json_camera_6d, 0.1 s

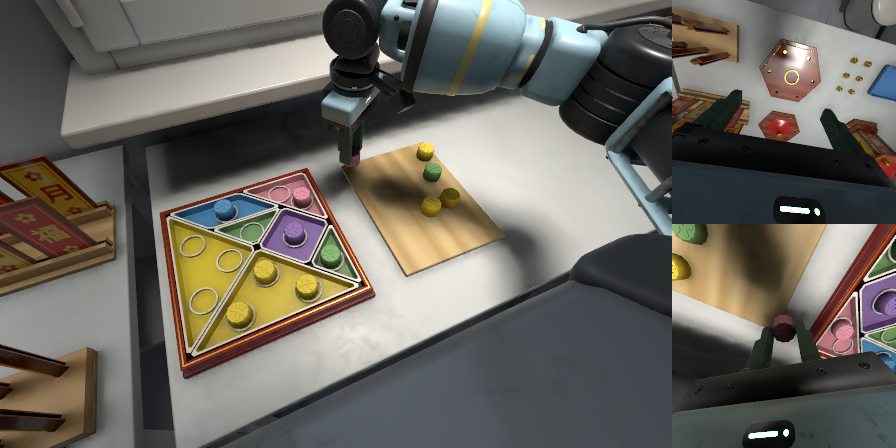R 27 -132 543, 1 58 82, -49 71 -50, 32. L -618 127 92, 0 58 82, -92 32 -22, 110. Base. Head -23 55. Camera 455, 0 -58 -82
{"right": {"position": [0.027, -0.132, 0.543], "rotation": [0.874, 0.393, -0.287, -0.486, 0.715, -0.503], "gripper": 0.032}, "left": {"position": [-0.618, 0.127, 0.092], "rotation": [0.390, 0.753, -0.530, -0.921, 0.319, -0.225], "gripper": 0.110}, "base": [0.000, 0.000, 0.000], "head": [-0.401, 0.958]}

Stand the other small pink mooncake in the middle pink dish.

{"right": {"position": [-0.029, -0.117, 0.531], "rotation": [0.797, 0.489, -0.354, -0.604, 0.652, -0.458], "gripper": 0.030}, "left": {"position": [-0.618, 0.127, 0.092], "rotation": [0.390, 0.754, -0.529, -0.921, 0.319, -0.224], "gripper": 0.110}, "base": [0.000, 0.000, 0.000], "head": [-0.399, 0.958]}
